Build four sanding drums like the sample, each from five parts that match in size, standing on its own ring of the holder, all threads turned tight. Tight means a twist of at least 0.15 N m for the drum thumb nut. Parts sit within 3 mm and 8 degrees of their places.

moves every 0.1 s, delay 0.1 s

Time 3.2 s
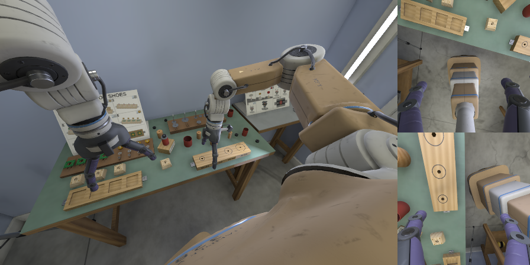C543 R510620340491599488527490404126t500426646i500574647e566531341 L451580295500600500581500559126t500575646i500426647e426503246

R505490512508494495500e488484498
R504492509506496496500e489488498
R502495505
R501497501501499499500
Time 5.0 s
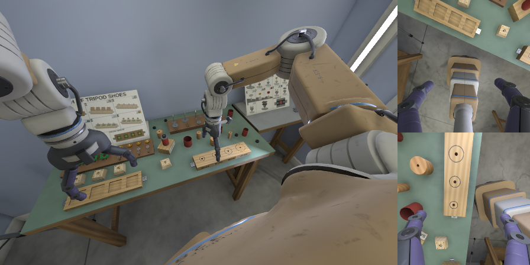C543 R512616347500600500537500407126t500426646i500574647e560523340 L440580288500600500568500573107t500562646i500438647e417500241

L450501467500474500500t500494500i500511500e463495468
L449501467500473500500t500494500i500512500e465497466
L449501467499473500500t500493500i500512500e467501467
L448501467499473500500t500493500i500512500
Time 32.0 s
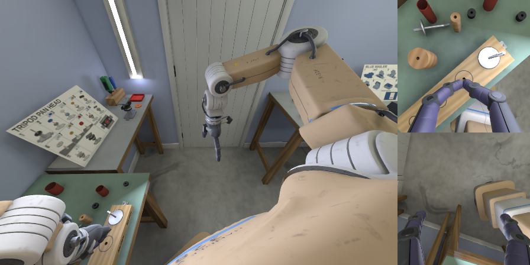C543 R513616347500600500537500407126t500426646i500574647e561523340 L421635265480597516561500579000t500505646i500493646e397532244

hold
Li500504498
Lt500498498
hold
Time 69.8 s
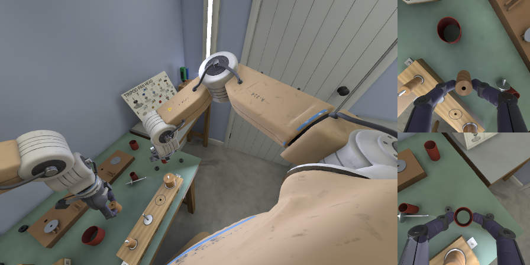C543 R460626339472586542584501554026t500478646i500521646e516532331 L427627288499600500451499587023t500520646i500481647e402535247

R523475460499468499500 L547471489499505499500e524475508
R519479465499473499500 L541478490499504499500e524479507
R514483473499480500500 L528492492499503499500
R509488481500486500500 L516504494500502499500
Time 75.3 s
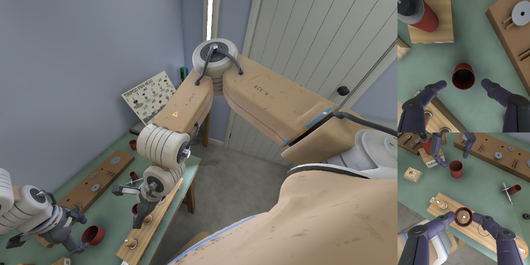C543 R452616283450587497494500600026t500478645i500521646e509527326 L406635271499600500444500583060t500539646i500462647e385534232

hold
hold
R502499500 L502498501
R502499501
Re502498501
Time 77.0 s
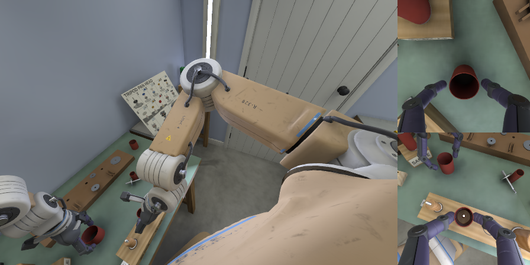C543 R452628283449586506512501599027t500478645i500521646e503535322 L406644272500600500444500583060t500539646i500462647e386540234

R502518499500507500500
R502513499
R502507499
R502503499
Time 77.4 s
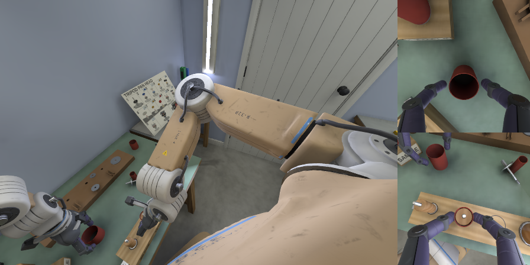C543 R453635283450586509520501598027t500478645i500521646e500542319 L406644272500600500444500583060t500539646i500462647e386540234

hold
hold
R501499500t500506498i500491498 Lt500495500i500505500
Rt500502499i500497499
Rt500499500i500501500 Lt500495500i500505500
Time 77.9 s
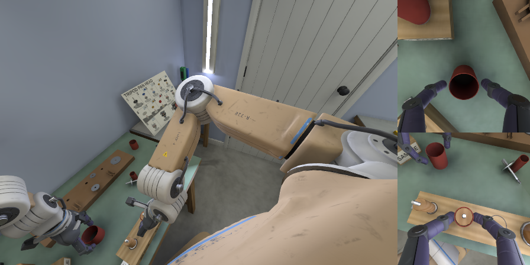C543 R453636283450586509520501598026t500478645i500521646e500543319 L406644272500600500444500583060t500539646i500462647e386540234

R502497499t500497500i500503500 Lt500495500i500505500
R502490499t500495500i500505500 Lt500495500i500506500
R501481500500501500500t500494500i500507500 Lt500495500
R503472503i500505500 Lt500499500i500503499
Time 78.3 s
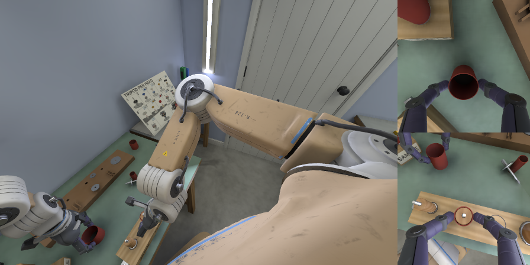C543 R453635283450586509520501598033t500475645i500524646e500542319 L406644272500600500444500583047t500532646i500468647e386540234

R506466507500502500500 L502497499t500496499i500508498
R512468519500506500500 L503489499t500493498i500513497
R518475529501509500500e520474514 L506479498500501500500t500491498i500514497
R520484532500510500500e522480515 L516471494500502500500t500490498i500514497
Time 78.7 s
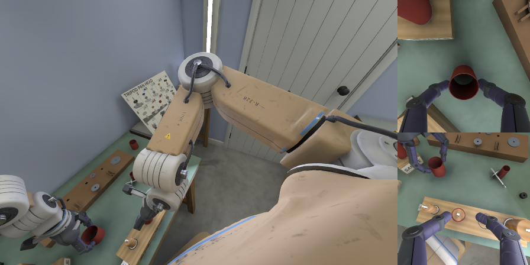C543 R454623286450586511523501597042t500470645i500529646e504531321 L407643271500600500444500583045t500531646i500469647e386539234

R518493528500509500500e521492516 L528465490500503500500
R511503518500506500500 L535462487500503500500
R506509509 L538460486499503500500e511471505
R503507502 L536463486499503500500
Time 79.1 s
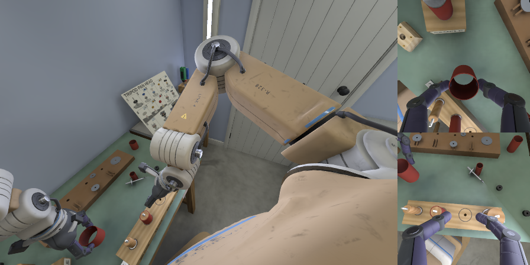C543 R461618298452586517536501593042t500470645i500529646e511526327 L415630268500600501447499584044t500531646i500470647e386529233

L531468488499503500500
L524476490499503500500
L515485493
L508491497
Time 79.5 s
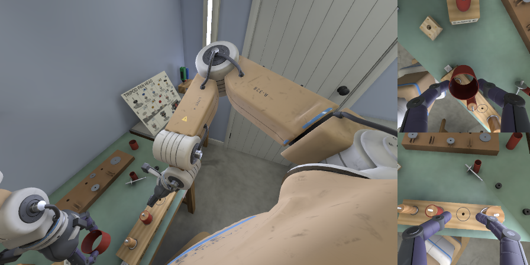C543 R462621300452586518537501593042t500470645i500529646e511528328 L428616263500600501450499587044t500531646i500470647e392519235

hold
L502499499
hold
L501499499 B500500499
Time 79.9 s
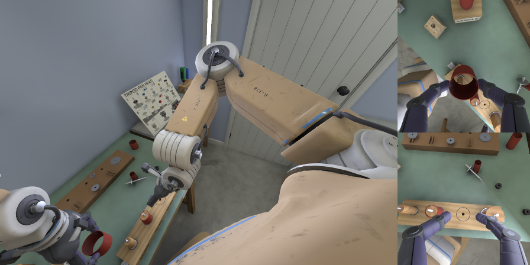C543 R462621300452586518537501593042t500470645i500529646e511528328 L431613262500600500451500587044t500531646i500470647e393518235

B503497492
B508491478
B514484462
B518479450
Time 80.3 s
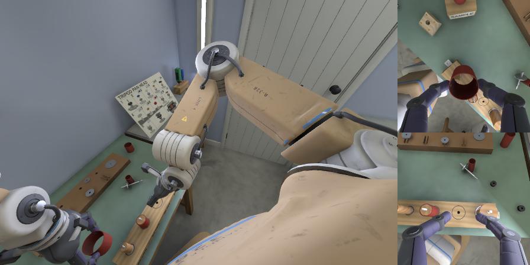C543 R462621301453586518537501593042t500470645i500529646e512528329 L431613263500600501451499587044t500531646i500470647e393518237

R503499502500500500500 B521475440
R502499499 B523472433
B524471431
B523471431
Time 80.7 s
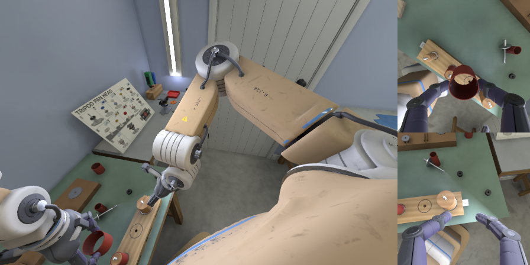C543 R462621300453586518537501593042t500470645i500529646e508528326 L431613262500600500451500587044t500531646i500470647e392518230

B521474438
B518479448
B514484461
B509490476
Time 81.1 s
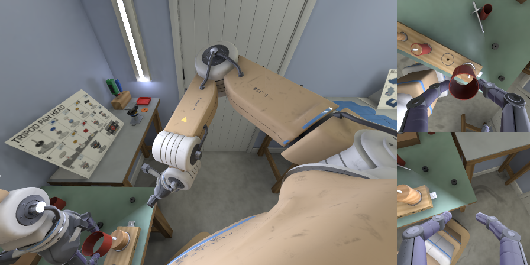C543 R462621299452586518537501593042t500470645i500529646e511528326 L431613261500600500451500587044t500531646i500470647e392517234

hold
hold
hold
hold
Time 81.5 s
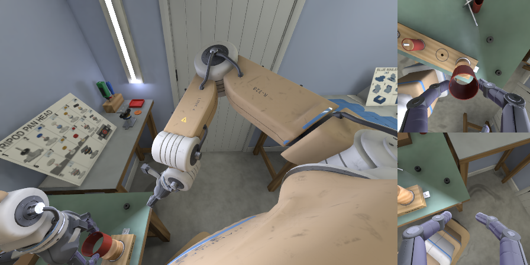C543 R462621300453586518537501593042t500470645i500529646e511528327 L431613262500600500451500587044t500531646i500470647e393518235

R501499501
hold
hold
hold
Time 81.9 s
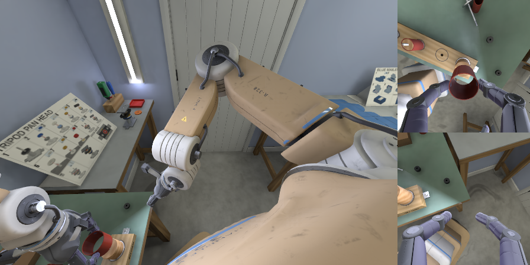C543 R462621300453586518537501593042t500470645i500529646e511528327 L431613262500600500451500587044t500531646i500470647e393518235

L501509497
L501519497
L501521498500499501500
L500518498500497501500
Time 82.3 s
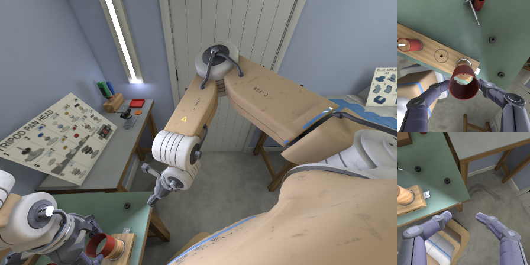C543 R462621300453586518537501593042t500470645i500529646e511528328 L431618262500600500451500587044t500531646i500470647e392521237

L501512499501492500500
L501508499501488500500
L501513499500488500500
L501520499500489500500
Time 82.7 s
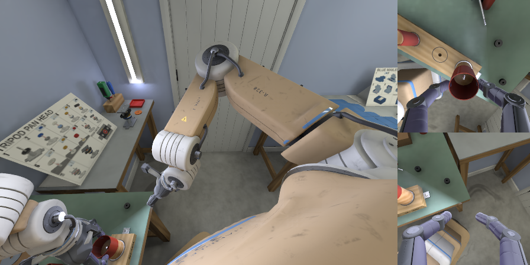C543 R462621300453586518537501593042t500470645i500529646e511528327 L431625261500600500440499580044t500531646i500470647e392526238

L501522499501490500500
L501520499501492500500
L501514499500496500500
L501509499
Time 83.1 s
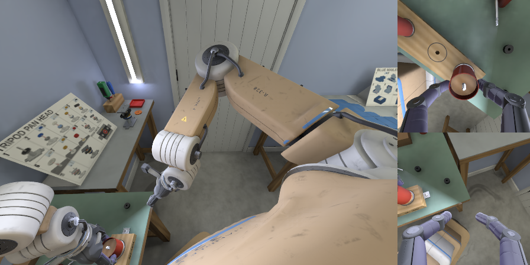C543 R462621300453586518537501593042t500470645i500529646e511528327 L431634261500600500430500571044t500531646i500470647e392534240

L501504499
hold
hold
L500499499500499500500t500495499i500507499
Lt500501500i500501500
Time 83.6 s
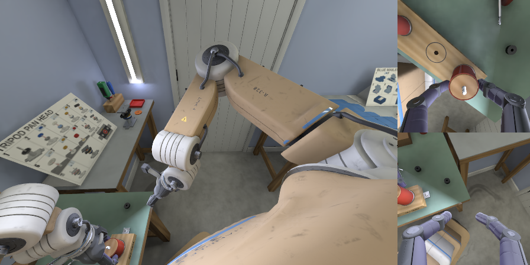C543 R462621300453586518537501593042t500470645i500529646e511528327 L431636261500600500430500571044t500530646i500470647e392537241

Lt500502500i500498500
L501497499t500504500i500496500
L501490499t500507500i500493500
L501483499t500507500i500493500
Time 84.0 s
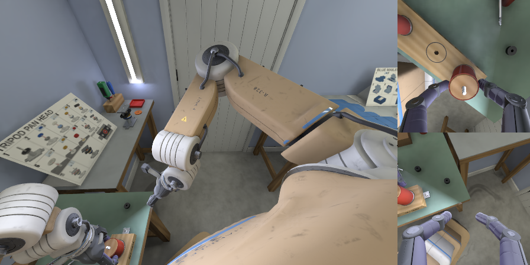C543 R462621300453586518537501593042t500470645i500529646e511528327 L431636261500600500429500570048t500533646i500468647e392536241

L501483499t500504500i500495500e501485498
L501487499i500498500
L501492499
hold
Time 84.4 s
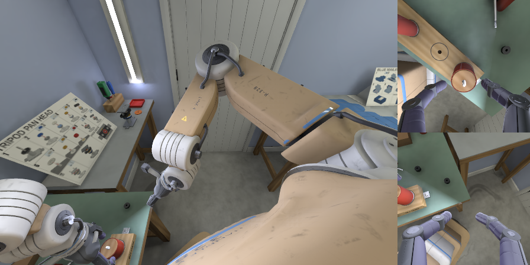C543 R462621300453586518537501593042t500470645i500529646e511528327 L431629261500600500429500570060t500539646i500462647e392531240

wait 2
Lt500502501i500498501
Lt500510503i500490502
Lt500519503i500477502
Lt500530500i500470500
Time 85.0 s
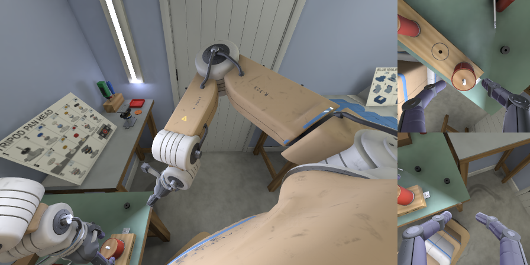C543 R462621300453586518537501593042t500470645i500529646e511528327 L431629261500600500429500570066t500542647i500459648e392530239

Lt500525498i500473498
Li500484497
Lt500507498
hold
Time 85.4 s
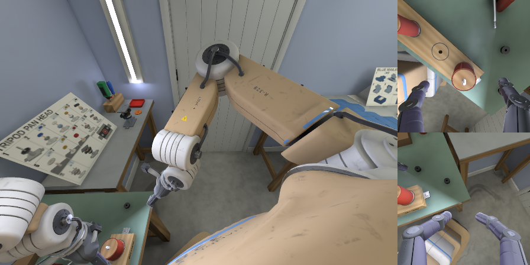C543 R462621300453586518537501593042t500470645i500529646e511528327 L431629261500600500429500570126t500572647i500428648e392530239

hold
L490499500t500488500i500512500
L477499501500499500500
L463499502500497500500t500489500i500511500
